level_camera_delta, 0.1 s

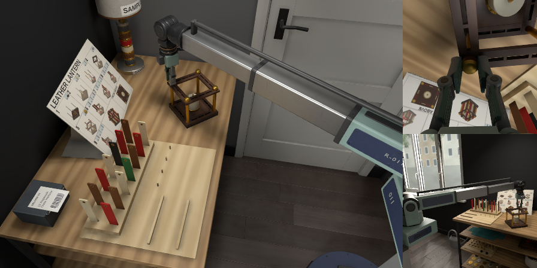R -118 758 999, 0 100 0, 47 0 -88, 22. Base. Camera 917, 1 74 68, 100 -1 0

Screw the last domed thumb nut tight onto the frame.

R500499500500575500490 B500500500
